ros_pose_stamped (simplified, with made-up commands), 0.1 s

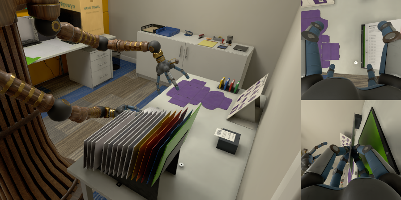R 592 374 84, 98 20 3, -8 56 -82, 3, tips 0 -11 178, 12 1 177, 2 11 178, -10 -1 177. L 720 610 237, 54 0 -84, 44 -85 28, 195, tips 0 110 179, 110 0 179, 0 -110 179, -110 0 179. Base. Camera 988 -654 896, -27 81 -53, 93 35 6
right_pose: {position: {x: 0.5917, y: 0.3742, z: 0.0838}, orientation: {x: -0.382, y: 0.580, z: -0.269, w: 0.667}}
right_gripper: {position: 0.0026}
right_thumb: {thumb_x: 0.0000, thumb_y: -0.0112, thumb_z: 0.1779}
right_index: {index_x: 0.0120, index_y: 0.0007, index_z: 0.1775}
right_middle: {middle_x: 0.0018, middle_y: 0.0110, middle_z: 0.1778}
right_ring: {ring_x: -0.0104, ring_y: -0.0010, ring_z: 0.1771}
left_pose: {position: {x: 0.7205, y: 0.6097, z: 0.2374}, orientation: {x: 0.923, y: 0.260, z: 0.273, w: 0.074}}
left_gripper: {position: 0.1954}
left_thumb: {thumb_x: 0.0000, thumb_y: 0.1095, thumb_z: 0.1789}
left_index: {index_x: 0.1098, index_y: 0.0000, index_z: 0.1788}
left_middle: {middle_x: 0.0000, middle_y: -0.1098, middle_z: 0.1788}
left_ring: {ring_x: -0.1098, ring_y: 0.0000, ring_z: 0.1788}
base: {forward: 0.0000, left: 0.0000, turn_left: 0.000}

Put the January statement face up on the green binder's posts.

right_pose: {position: {x: 0.5908, y: 0.3745, z: 0.0790}, orientation: {x: -0.381, y: 0.579, z: -0.269, w: 0.668}}
right_gripper: {position: 0.0000}
right_thumb: {thumb_x: 0.0030, thumb_y: 0.0139, thumb_z: 0.1591}
right_index: {index_x: -0.0200, index_y: -0.0133, index_z: 0.1524}
right_middle: {middle_x: -0.0102, middle_y: -0.0190, middle_z: 0.1566}
right_ring: {ring_x: 0.0186, ring_y: 0.0080, ring_z: 0.1550}
left_pose: {position: {x: 0.7205, y: 0.6096, z: 0.2374}, orientation: {x: 0.923, y: 0.260, z: 0.273, w: 0.074}}
left_thumb: {thumb_x: 0.0000, thumb_y: 0.1098, thumb_z: 0.1788}
left_index: {index_x: 0.1099, index_y: 0.0000, index_z: 0.1788}
left_middle: {middle_x: 0.0000, middle_y: -0.1099, middle_z: 0.1788}
left_ring: {ring_x: -0.1099, ring_y: 0.0000, ring_z: 0.1788}
base: {forward: -0.0001, left: -0.0001, turn_left: 0.000}
